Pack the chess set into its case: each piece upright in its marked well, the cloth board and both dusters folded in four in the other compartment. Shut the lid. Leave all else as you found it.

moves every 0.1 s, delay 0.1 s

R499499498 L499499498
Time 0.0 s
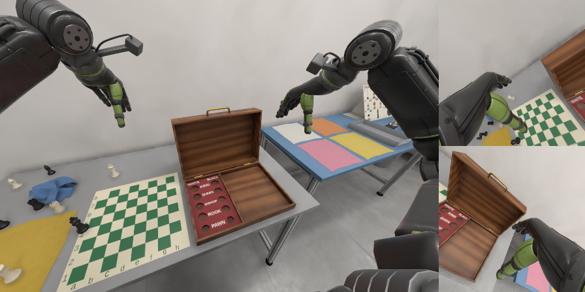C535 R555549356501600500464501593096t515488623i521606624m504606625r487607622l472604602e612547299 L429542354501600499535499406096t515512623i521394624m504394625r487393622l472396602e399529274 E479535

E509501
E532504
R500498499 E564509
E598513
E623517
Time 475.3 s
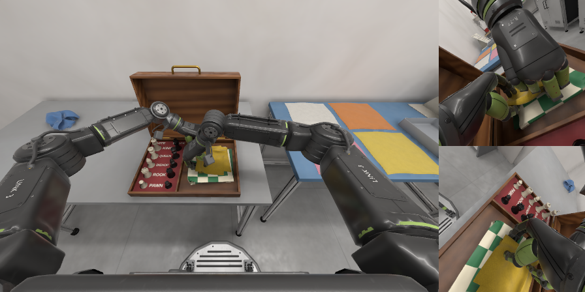C549 R479621332521597508402521500026t515526624i524567625m506568625r490540565l479539559e566568314 L479621356521598493402521500026t515474624i524432625m506432625r490460566l478461559e402567303 E500549

R498498499t500496500i500504500m500504500r500500501 L498499499500500501500t500504500i500497500m500497500
R498498499500500501500i500503500m500503500 L498498499t500504500i500497500m500497500
R499495499501500502500t500498500 L499495499500500502500
R499492499501500503500t500498500i500501500m500501500 L498492499500500503500i500498500
R498489499500500504500i500501500m500501500e504496500 L498489499500500503500m500499500
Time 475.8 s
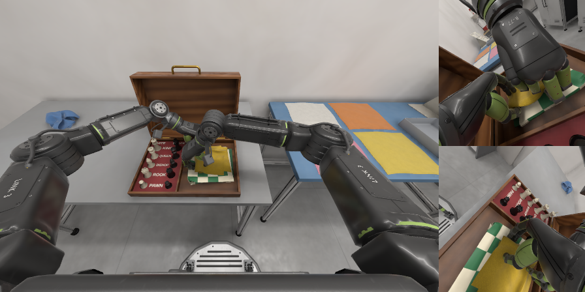C549 R478620332518598508402518500034t515522624i524572625m506572625r490540566l479539559e566568313 L478620356518598492402518500035t515478624i524428625m506428625r490460566l478461559e402566303 E500549

R497488499500500504500i500501500m500501500e501494501 L498488499500500504500t500501500m500499500
R498488499500500503500 L498488499500500504500
R498488499500500504500t500499500i500501500m500501500 L498487499500500504500t500501500i500499500m500499500
R500485499500500504500 L499484499500500504500
R502480499500500504500t500499500i500501500m500501500 L502480499500500504500t500501500m500499500
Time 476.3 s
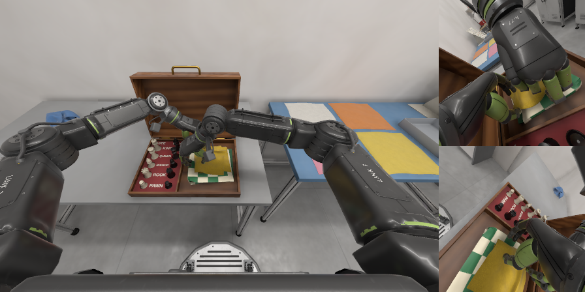C549 R476614332511599508401512500037t515521624i524573625m506573625r490540566l479539559e568566314 L476613356511599492401511500038t515479624i524427625m506427625r490460566l478461559e401560303 E500549

R502477499500500504500 L503477499500500504500
R502477499500500504500t500499500i500501500m500501500 L503476499500500503500t500501500i500499500m500499500e503483503
R503477499500500503500 L503476499500500503500
R503476499500500503500t500499500i500501500m500501500 L503476499500500504500t501501500m500499500
R503477499500500504500 L503477499500500504500
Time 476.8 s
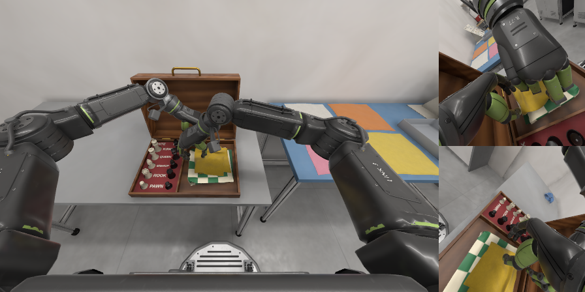C549 R477603332505600508400505500039t515520624i524574625m506574625r490540566l479539559e571563313 L477603356505600492400505500040t515480624i524426626m506425625r490460566l478461559e403553305 E500549

R502477499500500504500t500499500 L502477499500500504500t500501500i500499500
R502481499500500503500 L502481499500500503500
R502485499500500502500 L502485499500500502500
R501491499 L501492499
hold
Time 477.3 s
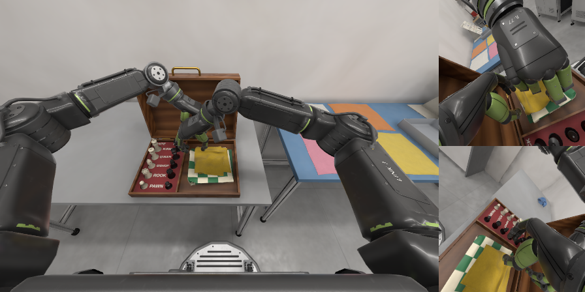C549 R477594332500600508400500500041t514519624i524575625m506575625r490540566l479539559e573560313 L477594356500600492400500500041t515481624i524425626m506425625r490460566l478461559e404548306 E500549

hold
L501499499
R502499499
R508498499499503500500 L499498498501498500500
R516497498499506501500 L497497498501496500500
R526496497498510501500 L494495497502493501500
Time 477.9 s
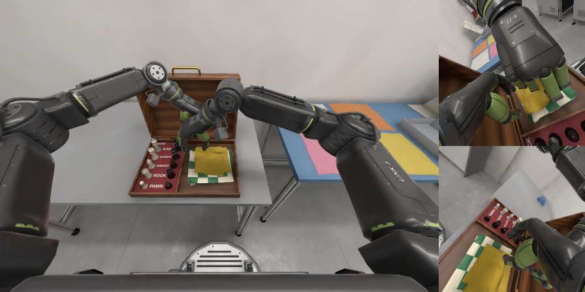C549 R480594332500600507400500504041t514519624i524575625m506575625r490540566l479539559e576560312 L476594355500600493400500497041t515481624i524425626m506425625r490460566l478461559e403548305 E500549

R535495496497513501500 L493494497503491501500
R538494496497514501500 L492494497503490500500
R539494496497514500500 L491494497503490500500
R538495496497515500500 L491494496503489501500
R537495496497515500500 L491494497503489501500
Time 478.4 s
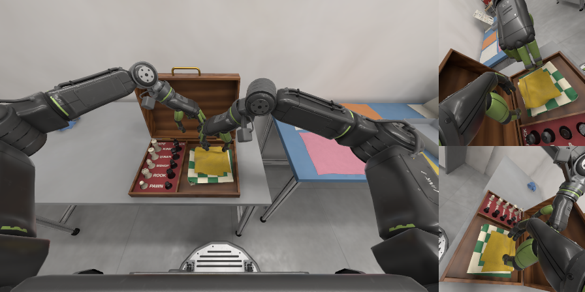C549 R500591331500600502405499530041t514519624i524575625m506575625r490540566l479539559e594559305 L471591355500600498402500479041t515481624i524425626m506425625r490460566l478461559e395546300 E500549

R531495500498515500500 L493495497502488500500
R524496505499514500500e518493488 L495497498501487500500
R518498508500514500500 L497498498501485500500e493492493
R515498509500515500500 L497498498500485500500
R514498509500515500500 L498497498500485500500
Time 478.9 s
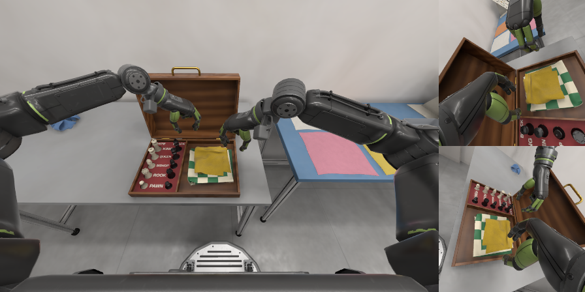C549 R512590333500600500416500555041t514519624i524575625m506575625r490540566l479539559e604557298 L469590354500600500411500455041t515481624i524425626m506425625r490460566l478461559e390542295 E500549

R515499510500514500500 L497499498500484500500
R515498510500514500500 L498498498501484500500
R515498509500515500500 L498498498501484500500e498491496
R514498509500515500500 L498498498500484500500
R514498509500515500500 L497498498500484500500
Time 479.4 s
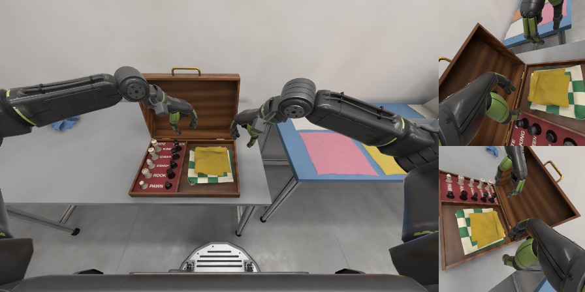C549 R520590339500600500434500575041t514519624i524575625m506575625r490540566l479539559e607556295 L467590354500600500428500431041t515481624i524425626m506425625r490460566l478461559e388538293 E500549

R514498510500515500500 L497498498500485500500
R514498509500514499500 L498498499500485500500
R514498509501514499500 L498498499500484500500
R514498509501515500500 L498498498500484500500
R510498509502514501500 L498498497502485499500e502493500
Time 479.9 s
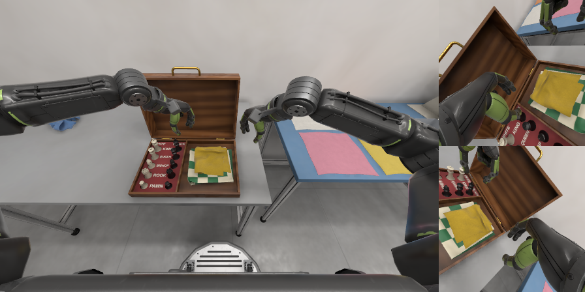C549 R527589345500600500457500590041t514519624i524575625m506575625r490540566l479539559e608556294 L466589353500600500451500413041t515481624i524425626m506425625r490460566l478461559e388536292 E500549

R505499509503512501500 L499498497503485499500
R501500508503511500500 L498498497504485499500
R501500508503511500500 L498499497504485499500
R501499508504511501500 L498499496504484499500
R501499508504511501500 L499499496503485499500
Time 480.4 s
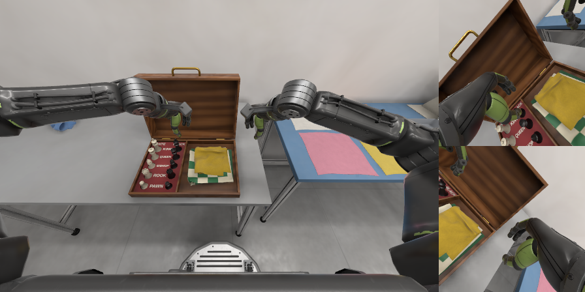C549 R529589350499600506478494597041t514519624i524575625m506575625r490540566l479539559e606557296 L465589352501600507478507403041t515481624i524425626m506425625r490460566l478461559e389535293 E500549

R501499506503509501500 L500499497503488499500
R501499505503507500500 L500499498502491499500
R501499502502504500500 L499499498501495500500
hold
L500499499
